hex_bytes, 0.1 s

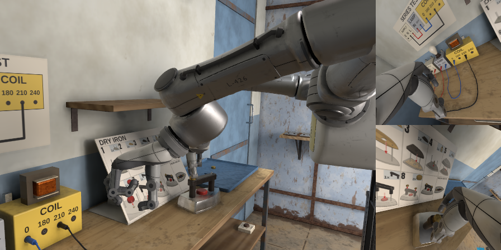R 23 323 1004, 0 100 0, -15 0 99, 17, tips 16 27 122, 18 74 124, 7 48 70, -11 46 62. L -110 238 537, -16 99 -5, 98 16 -12, 19, tips 16 -26 122, 17 -75 123, 6 -47 80, -11 -43 71. Base. Camera 448, 0 13 99, 100 -3 0

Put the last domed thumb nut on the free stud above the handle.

7D786F7637D686881CC907FB80C80680080080080080081D801803812800800800800800800D12800800800800800800800800800800800800800800800
